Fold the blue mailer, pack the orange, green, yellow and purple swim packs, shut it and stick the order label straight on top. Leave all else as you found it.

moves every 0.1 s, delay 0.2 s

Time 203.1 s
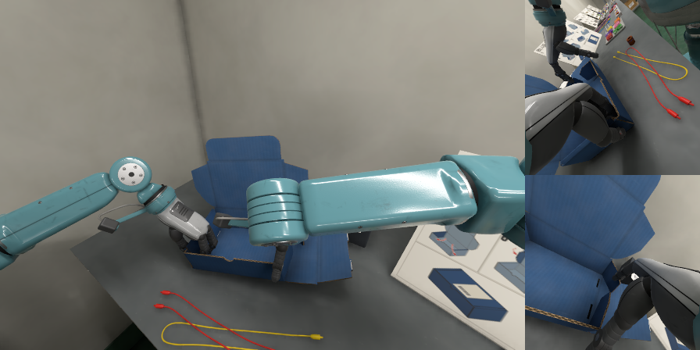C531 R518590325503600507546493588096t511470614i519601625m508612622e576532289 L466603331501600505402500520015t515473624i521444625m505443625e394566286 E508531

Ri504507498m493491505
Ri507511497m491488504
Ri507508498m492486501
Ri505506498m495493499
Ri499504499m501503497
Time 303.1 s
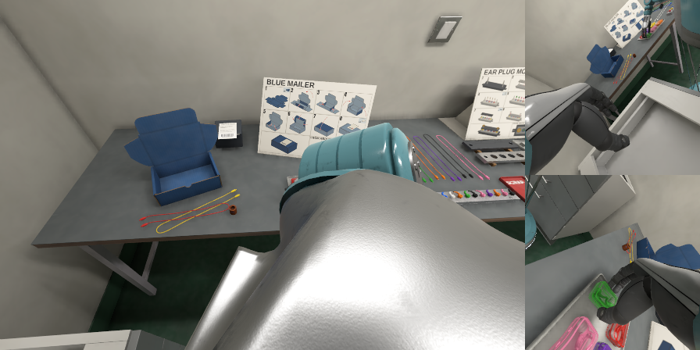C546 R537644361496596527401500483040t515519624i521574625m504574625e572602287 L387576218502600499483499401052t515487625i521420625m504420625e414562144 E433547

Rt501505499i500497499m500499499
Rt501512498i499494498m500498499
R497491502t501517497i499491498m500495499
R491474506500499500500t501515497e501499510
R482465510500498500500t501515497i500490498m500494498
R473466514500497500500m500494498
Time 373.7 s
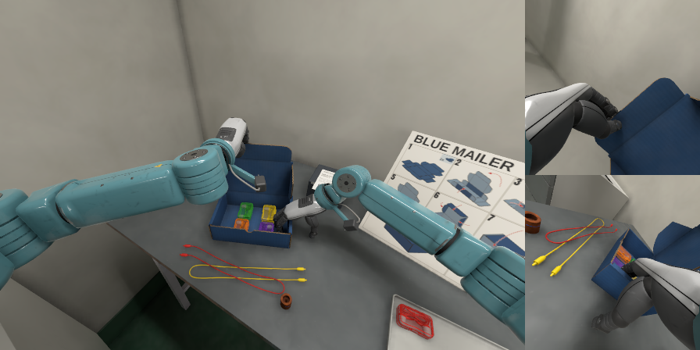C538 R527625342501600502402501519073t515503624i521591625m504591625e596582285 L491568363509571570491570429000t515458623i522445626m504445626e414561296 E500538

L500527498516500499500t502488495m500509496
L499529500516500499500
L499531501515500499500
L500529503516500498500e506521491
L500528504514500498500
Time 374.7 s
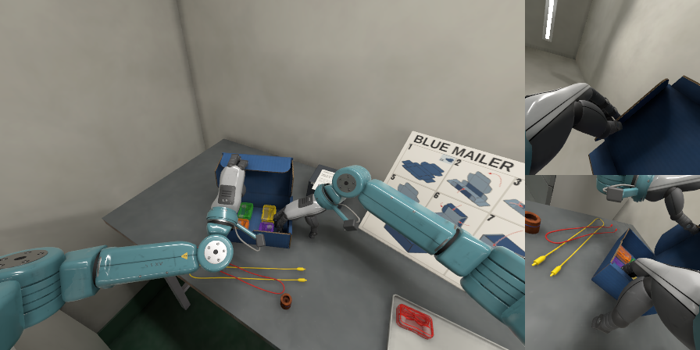C538 R527625342501600501402501519073t515503624i521591625m504591625e595581285 L491582360513522597497597478000t515459624i521445626m504444627e415582287 E500538

L500502503500500500500
hold
Rm498513502 Lt502484493
hold
L500502503500500500500
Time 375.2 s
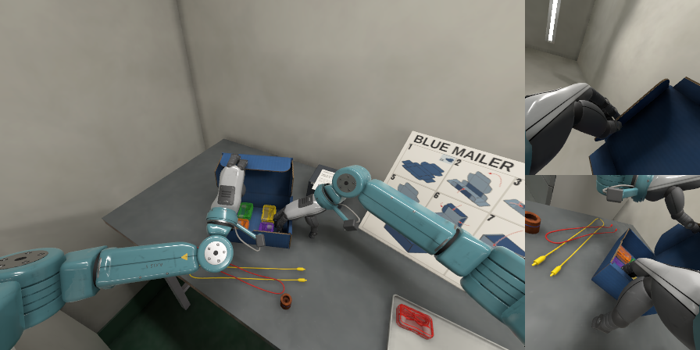C538 R527625342501600501402501519073t515503624i521591625m504591625e595581285 L491581360513521597498598479000t515459624i521445626m504444626e415582286 E500538

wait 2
Ri500500499
hold
Lt501491497i500506498m500504499
Ri500501500 Lt500499500i500501500m500501500
Ri500500501 Lt500501500i500499500m500499500
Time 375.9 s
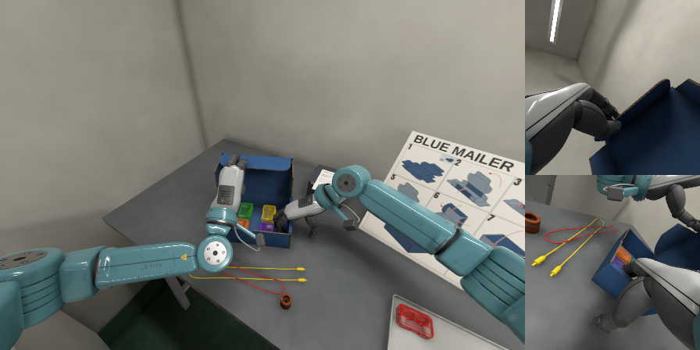C538 R527625342501600502402501519073t515503624i521590625m504591625e595581285 L491580359514520597498598480000t514458623i521445626m504444626e415582286 E500538

Lt500501500i500499500m500499500
Lt500502499i500498499m500498499
Lt500503499i500498499m500498499
Lt500509500i499493499m500492499
Lt501515501i499487499m501486499
Lt501518502i499481499m501485498
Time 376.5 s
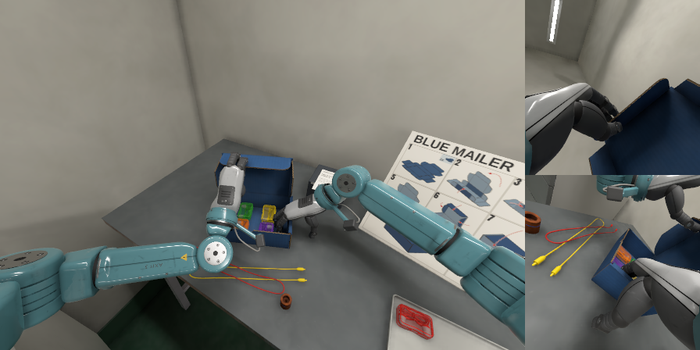C538 R527625342501600502402501519074t515503624i521591625m504591625e595581285 L491580359514520597498598480007t514462623i521440626m503440626e415582286 E500538

Lt501519501i499478498m501482497
Li500482498m501483497
Lt500507500i501496500m501487498
Li501504502m500496501
Li500507502m499505502
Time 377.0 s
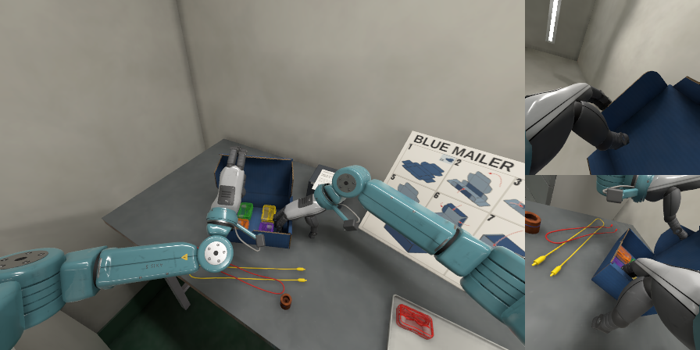C538 R527625342501600501402501519074t515503624i521591625m504591625e595581285 L491581359513520597498598480057t515485625i520413623m505414623e415582286 E500538

Ri500499500m498513503 L499501496496499501500i500506501m499508502
L498501483492499502500i500505500m499507501
L498498476490500502500i500504500
L499492478489500501500i500503500
L502486486486500501500e495489504
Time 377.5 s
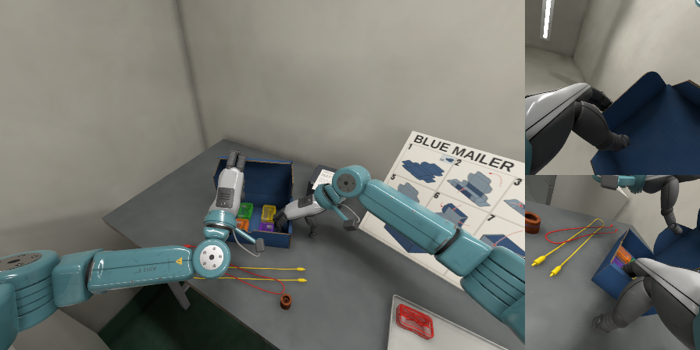C538 R527625342501600501402501519073t515503624i521591625m504591625e595581285 L490581354512528595496596473053t515487625i521420625m504419625e413583285 E500538

L504483493483500502500e500484510
R502520498 L505482497482500503500i501500500e504483513
R502518498496500494500 L506482499481500503500i500498500e508482514
R502515498 L508482502481500502500e512480516
R502513498497500495500 L510482505480500502500e517478517
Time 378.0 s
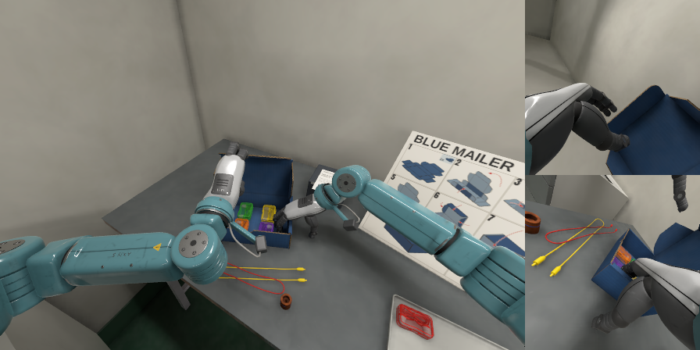C538 R527625342501600502402501519073t515503624i521590625m504591625e595581285 L492573347511553584493585448051t515487625i521422625m504420625e411577288 E500538

R501511498m499513501 L513482509480500503500e522477518
R501509498497500496500m499512501 L517481514481500503500e527474519
R501507498 L520482518481500502500
R500504499498500497500m500510500 L522483523481500502500
R498500498498501497500 L523487526482500502500
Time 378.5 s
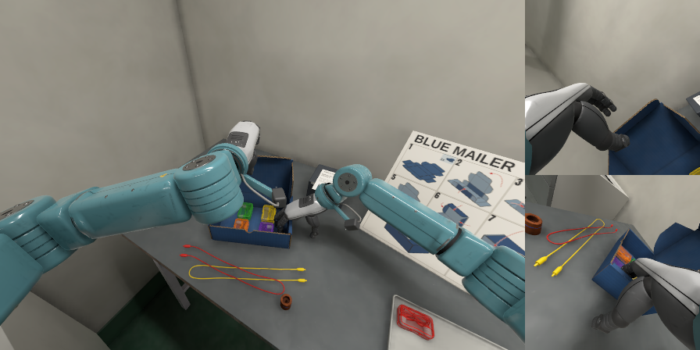C538 R528624341502600501402501519074t515503624i521590625m503593627e596581284 L499564350507579561490562422052t515487625i521420625m504420625e421565296 E500538

R496495497498501497500m501506499 L522494530484500502500
R494490497498501496500 L520504531486500501500
R490487497498501496500m501493499 L518514531489500501500
R486489496498501497500m500490499 L513518524493500501500
R482494496498500498500 L505512513497500500500
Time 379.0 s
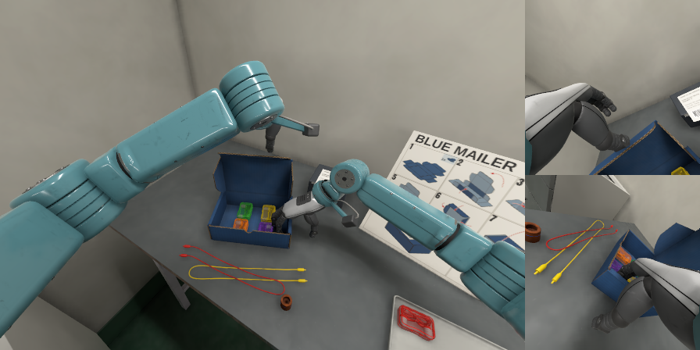C538 R526621339506600498402506521078t515503624i521590625m504601626e595580285 L510561363504594535488535407052t515487625i521420625m504420625e439554302 E500538

R482499496m500495500 L500505504
R485503497500500499500
R491506498i500501500
R496506500
R499506503
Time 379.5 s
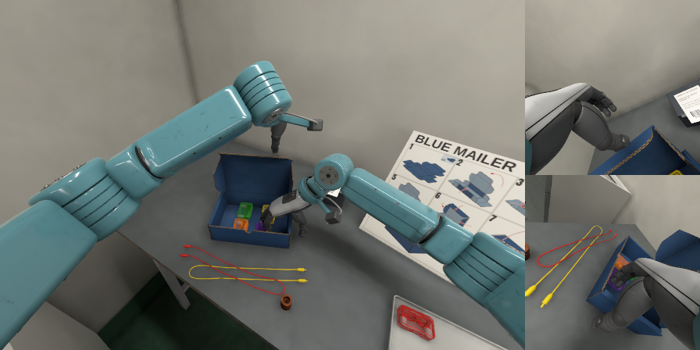C538 R518619338508600496403509521072t515503624i521589625m504590625e590578289 L513565367504595530488531406052t515487625i521420625m504420625e445553302 E500538

R501506504m500501500
R503501503i500502500
R506491502
R510479501
R515468499
